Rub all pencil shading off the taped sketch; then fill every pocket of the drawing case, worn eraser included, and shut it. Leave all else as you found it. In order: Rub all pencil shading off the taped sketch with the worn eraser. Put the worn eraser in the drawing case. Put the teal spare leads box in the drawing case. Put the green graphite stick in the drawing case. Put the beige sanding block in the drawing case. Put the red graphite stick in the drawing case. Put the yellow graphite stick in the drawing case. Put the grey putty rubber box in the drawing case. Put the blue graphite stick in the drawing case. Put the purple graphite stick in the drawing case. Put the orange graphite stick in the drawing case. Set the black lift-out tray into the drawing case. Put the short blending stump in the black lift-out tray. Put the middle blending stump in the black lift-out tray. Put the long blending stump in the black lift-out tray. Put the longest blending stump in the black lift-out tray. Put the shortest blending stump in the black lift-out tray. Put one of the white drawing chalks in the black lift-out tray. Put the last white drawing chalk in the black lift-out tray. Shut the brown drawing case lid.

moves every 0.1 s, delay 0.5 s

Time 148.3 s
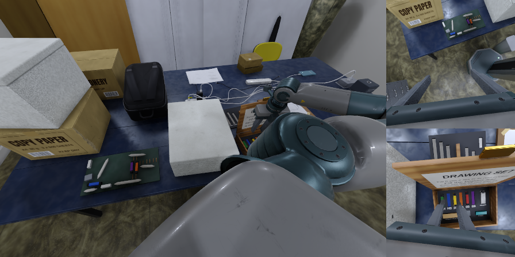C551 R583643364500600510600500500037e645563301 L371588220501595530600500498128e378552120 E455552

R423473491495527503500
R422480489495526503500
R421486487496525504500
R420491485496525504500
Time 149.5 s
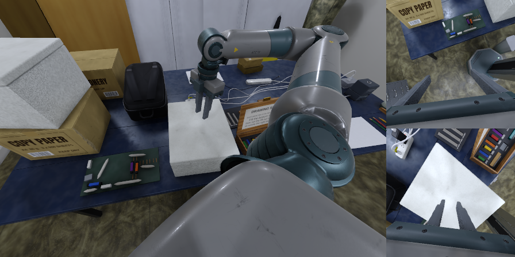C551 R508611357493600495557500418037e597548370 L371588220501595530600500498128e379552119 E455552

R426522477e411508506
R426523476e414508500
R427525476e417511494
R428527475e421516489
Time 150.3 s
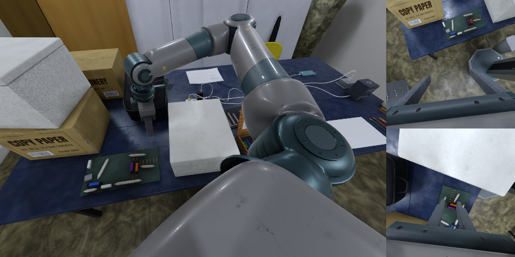C551 R453622342487599495533500406037e536546385 L371588219501595530600500498128e379552119 E455552

R433535475e436526466
R433536475
R434537475
R438537476
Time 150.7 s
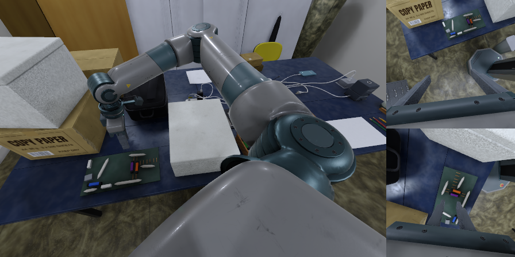C551 R427632333487599495533499406037e508551380 L372588219501595530600500498128e380552119 E455552

R444536478
R457531483
R470525489
R484515496
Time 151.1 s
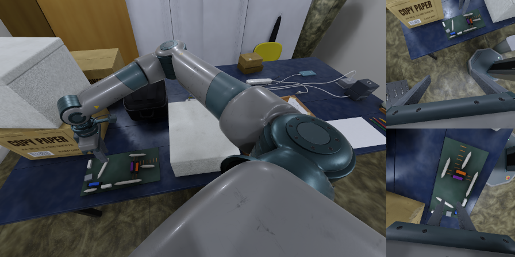C551 R403644324487599495533499406037e484560369 L372588219501595530600500498128e380552119 E455552

hold
hold
hold
hold
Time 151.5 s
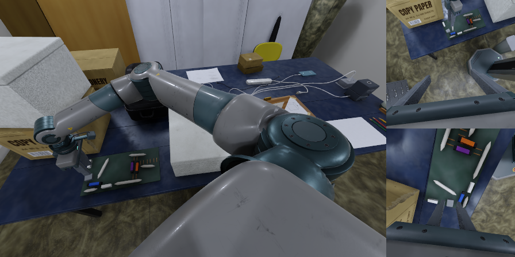C551 R383656315487599495533499406037e467570354 L372588220501595530600500498128e380551120 E455552

hold
hold
hold
hold
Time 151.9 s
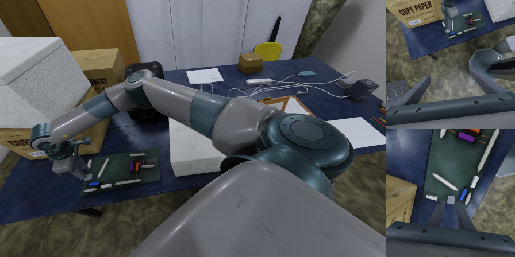C551 R379660314486599495534500406037e464572350 L372588220501595530600500498128e380551120 E455552

R502499501
hold
hold
hold
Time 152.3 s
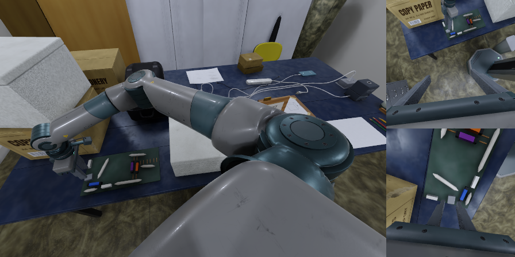C551 R379660314486599495534500406037e464572350 L372588220501595530600500498128e380551120 E455552

hold
hold
hold
R500509498
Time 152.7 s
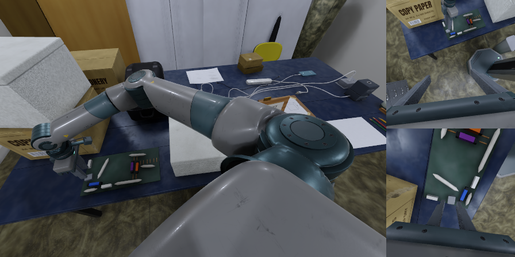C551 R379660314486599495534500406037e464572350 L372588220501595530600500498128e380551120 E455552

R499519497
R498524497
R498521498
R498517498
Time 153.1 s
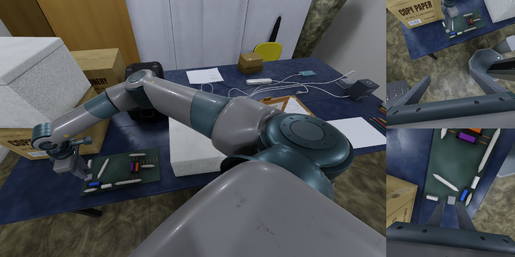C551 R379660314486599495534500406037e464572350 L372588220501595530600500498128e380551120 E455552

R500515499
R500509499500500501500
R500504500
hold
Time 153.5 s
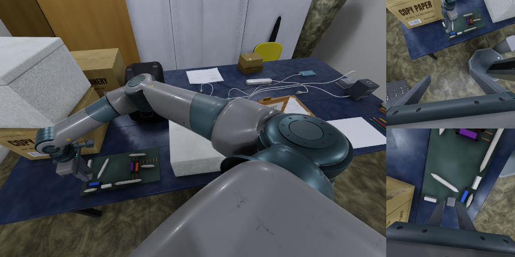C551 R378666314486599495533500406037e463576348 L372588220501595530600500498128e380551120 E455552

hold
hold
R502499500500500500488
hold
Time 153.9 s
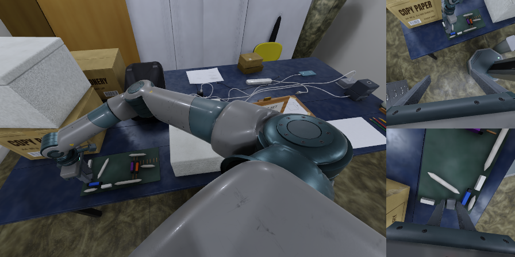C551 R377672313486599495534500406037e463580346 L372588220501595530600500498128e380551120 E455552

hold
R501499500
hold
hold
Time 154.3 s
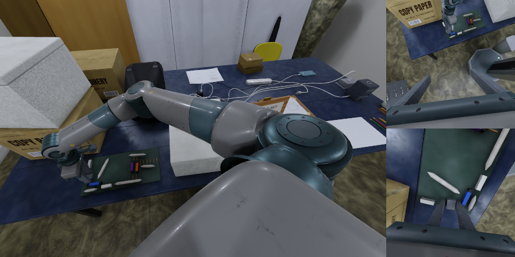C551 R377672313486599495534500406037e463580346 L372588220501595530600500498128e380551120 E455552

R501491500
R503482502499500500500
R512469509
R525460518
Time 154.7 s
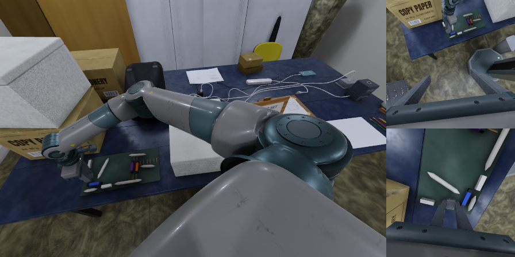C551 R377672313486599495534500406028e463580346 L372588220501595530600500498128e380551120 E455552

R539454526
R550453532
R558454534500501499500e549465546
R562456535
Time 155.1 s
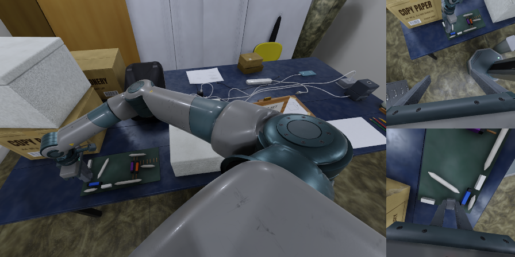C551 R377670313486599495534500406028e463578347 L372588220501595530600500498128e380551120 E455552

R564458534
R565460533
R567462532499501499500
R568464531
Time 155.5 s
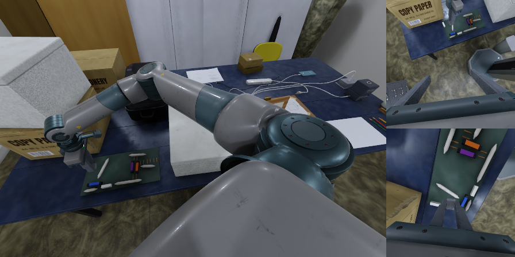C551 R388655321485599495534500406028e474569360 L372588220501595530600500498128e380551120 E455552

R571466530e571479523
R572468528e572479518
R573470527e577481514
R574472525500501499500e579485509
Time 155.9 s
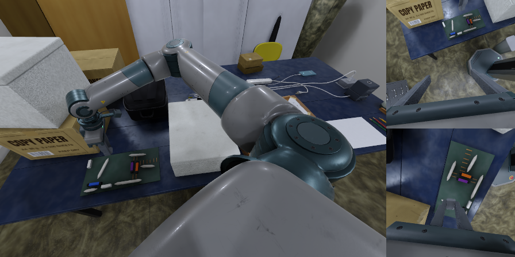C551 R410640333485599495533500405028e495558375 L372588220501595530600500498128e380552119 E455552

R575474524e580487503
R577476522
R578478521
R579480520
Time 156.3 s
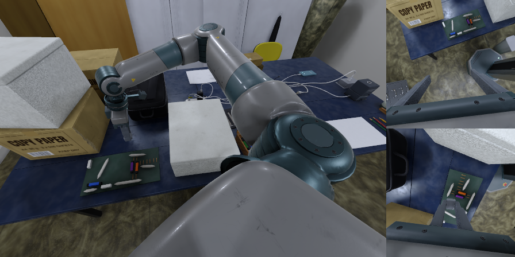C551 R434628344485599495532500405028e520550384 L372588219501595530600500498128e380552119 E455552

R580484518500501499500
R581487516
R581490514
R582493512499501499500
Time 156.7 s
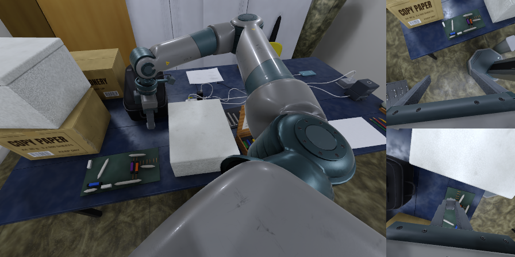C551 R460619352485599495531500405028e549545385 L372588219501595530600500498128e380552119 E455552

R582497510
R583500507
R583504505500501499500
R583507503e565521430
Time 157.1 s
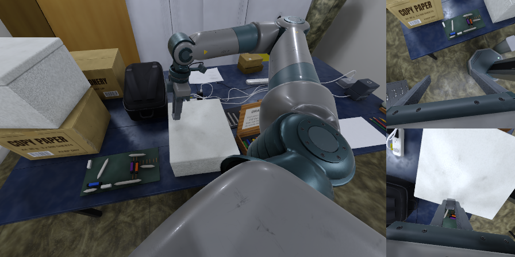C551 R487613359485599496530500405028e581546378 L371588219501595530600500498128e379552119 E455552

R582512500
R580517498
R579522495500501499500
R578525493e536516422
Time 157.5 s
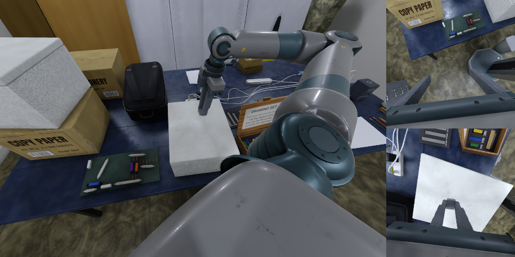C551 R516611362485599495529500404028e611551360 L371588220501595530600500498128e379552119 E455552

R576529491e530515422
R573534489e523513426
R570539487e516511432
R567543485e511511437
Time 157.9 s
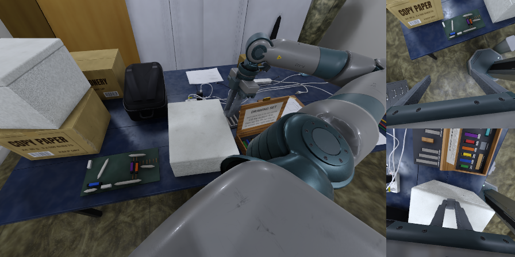C551 R544615363485599495528500404028e633559334 L371589220501595530600500498128e379552120 E455552

R564547483e507510442
R560550482e504511447
R553553481e502505458
R545552482e503486474
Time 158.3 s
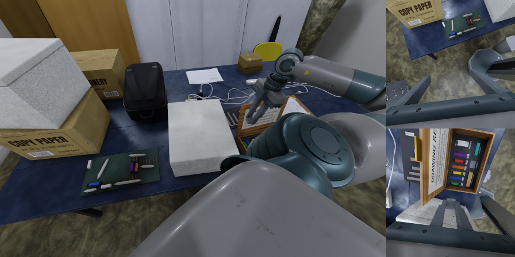C551 R571626360485599495528500404028e644564306 L371588220501595530600500498128e378552120 E455552

R534544485e503476490
R523534489e503475499
R512520494e502485501
Re501492502
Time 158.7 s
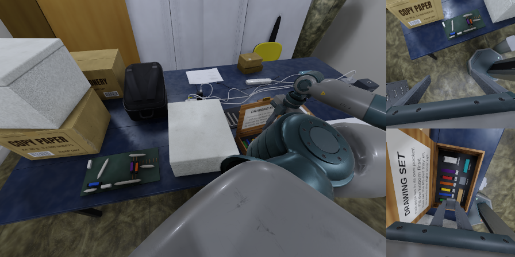C551 R594642355485599495528499404028e647568285 L371588220501595530600500498128e378552120 E455552

hold
R500499500500501500500
hold
hold
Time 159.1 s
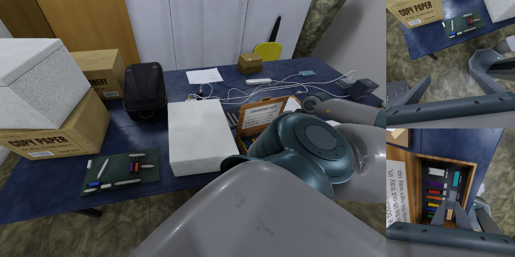C551 R608659349485599495528499404028e648563279 L371588220501595530600500498128e378552120 E455552

hold
hold
hold
R499500499
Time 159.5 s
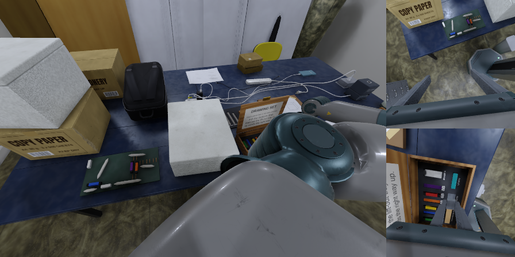C551 R609661348486599495527500404028e648560279 L371588220501595530600500498128e378551120 E455552

hold
hold
hold
R500499500
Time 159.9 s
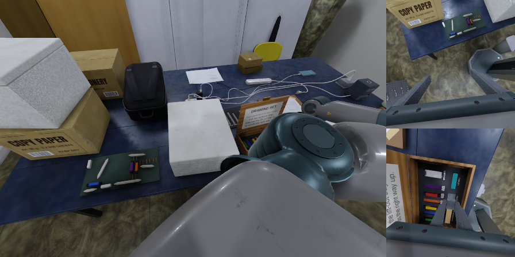C551 R609661348485599495527500404028e648561279 L371588220501595530600500498128e378551120 E455552

hold
hold
R499511499e500497507
R499521498501499500500e500495511
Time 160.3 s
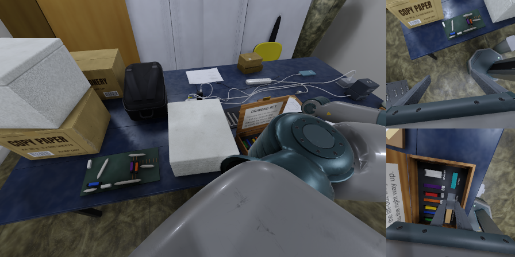C551 R609661348485599496527500404028e648561279 L371588220501595530600500498128e378551120 E455552

R500525498e500497511
R500522499
R500518500
R501515500
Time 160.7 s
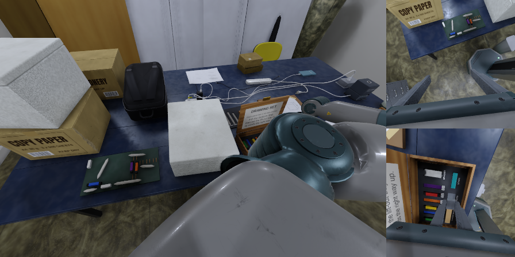C551 R609661348485599495527500404028e648561279 L371588220501595530600500498128e378551120 E455552

R501509500
R500504499
hold
hold
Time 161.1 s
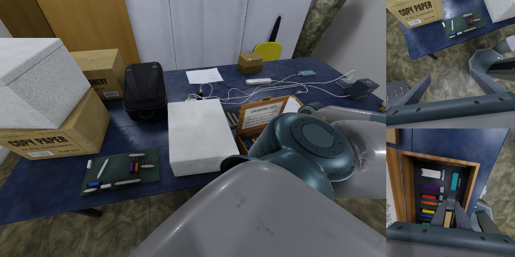C551 R608669348485599496528500404028e648560283 L371588220501595530600500498128e378551120 E455552

R500501499
R501499498
hold
hold
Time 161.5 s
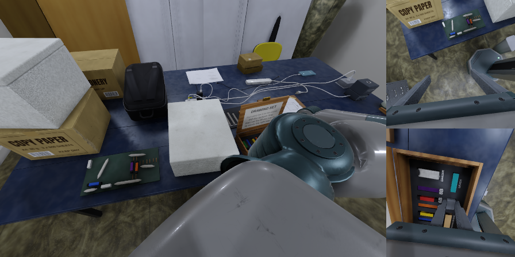C551 R609672348485599497528501404028e648562284 L371588220501595530600500498128e379552120 E455552

R500501500
R500503500499501499500
hold
R500501500
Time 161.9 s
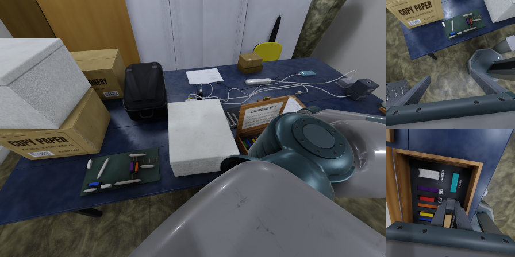C551 R609672348486599497528501404028e648561284 L371588220501595530600500498128e378552120 E455552

hold
hold
R500500499500500500510
R500500500500500500505
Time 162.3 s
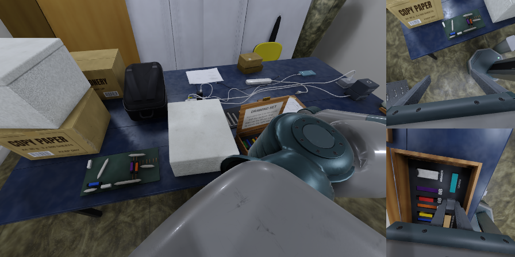C551 R609672347486599496527500404028e648561284 L371588220501595530600500498128e378552120 E455552

hold
hold
R500495500
R500487500e501495494
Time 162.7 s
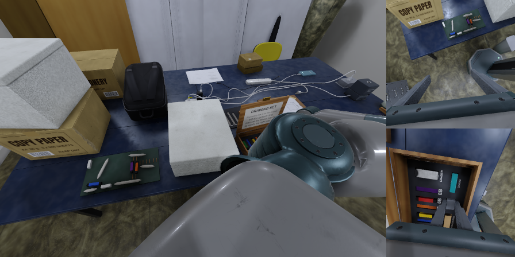C551 R609673347486599495527499404028e648561285 L371588220501595530600500498128e378551120 E455552

R496474503e501491495
R488461510e501486501
R476450518501501499500e500480513
R464444524e499481523
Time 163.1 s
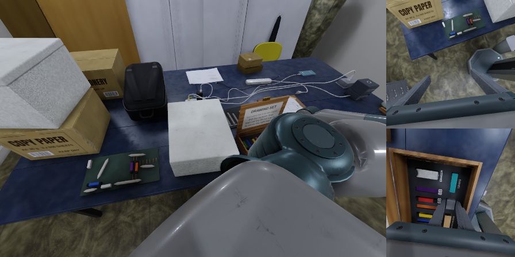C551 R609673347486599495527499404033e648561285 L371588220501595530600500498128e378551120 E455552

R453443526500501498487e497485533 Le500501499
R446444526500501498500e495490541 Le501500500
R441447524500502499500e492492547 Le500500499
R437450520500502499500e489495552 Le499500500
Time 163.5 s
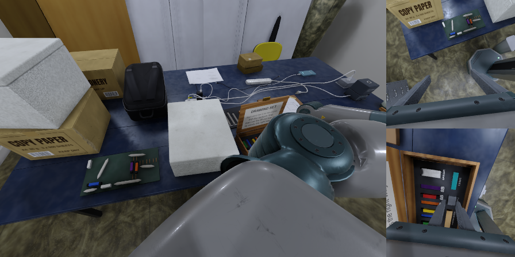C551 R607665349486599496527499404033e648559284 L371588220501595530600500498128e378552120 E455552

R433453517e486499558
R430457513500501499500e479500564 Le501499499
R427461509501501499500e474501570
R425466505501501499500e466502574
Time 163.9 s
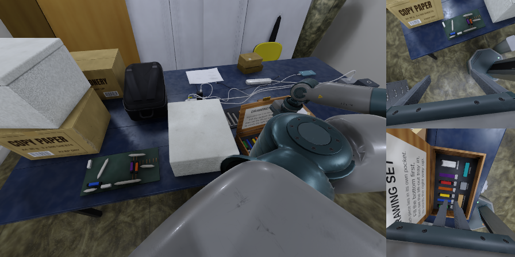C551 R593645358489599497525500403020e647553294 L371588220501595530600500498128e378552120 E455552

R423470501501502499500
R422475497500502499500
R421480493500502499500
R420484489500501499500
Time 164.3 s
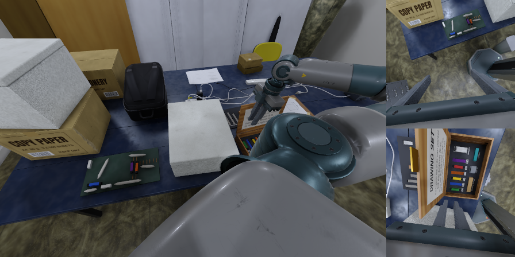C551 R570629364490599497523499403020e642552314 L371589220501595530600500498128e378552120 E455552

R420489485500501499500
R420493482500501499500
R421498480501502499500
R421501478e407500548 Le500501500
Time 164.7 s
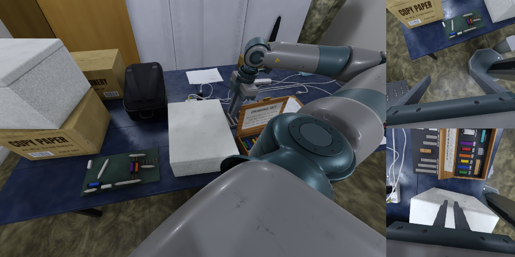C551 R542618366492600498521500402020e628552341 L371589220501595530600500498128e379552120 E455552

R422505475501502500500e405501539
R424508473500501499500e403501530
R425512471500501499500e403504522
R426515470500501499500e404506513
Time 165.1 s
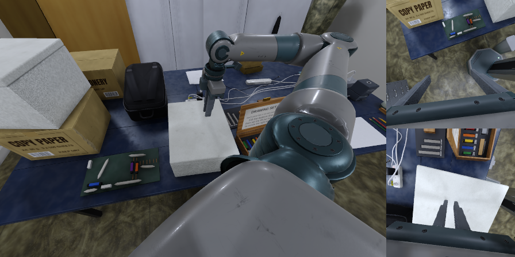C551 R514613361494600498520499402020e602552367 L371589220501595530600500498128e379552120 E455552

R427519468
R428521467500502500500
R430524466
R431526466501502500500
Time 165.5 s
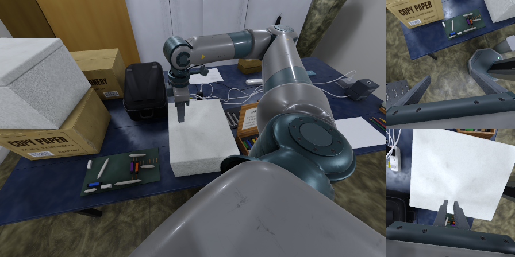C551 R486614353496600499518500402020e568551382 L371588220501595530600500498128e379552119 E455552

R433529465e419518478
R433531465501501500500e423519473
R435533465500501500500e429521469
R437536464500501500500e432523464
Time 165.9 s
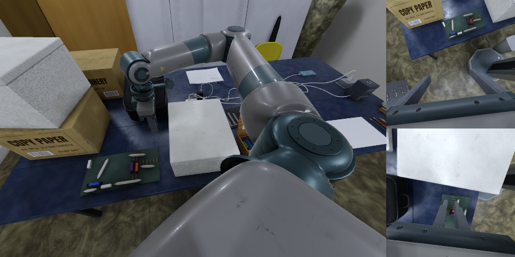C551 R459620343498600499516500401020e534554386 L371588219501595530600500498128e379552119 E455552

R438538464
R439540464
R442542466
R447542468
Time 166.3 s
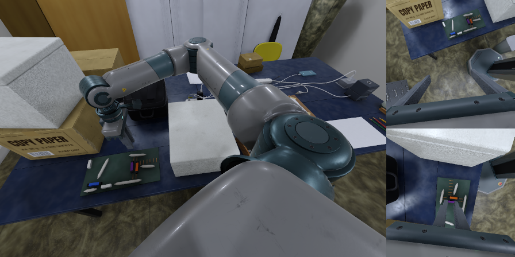C551 R434631330500600500514500401020e504561379 L372588219501595530600500498128e380552119 E455552

R457539473
R469534480
R482524489
R492513497
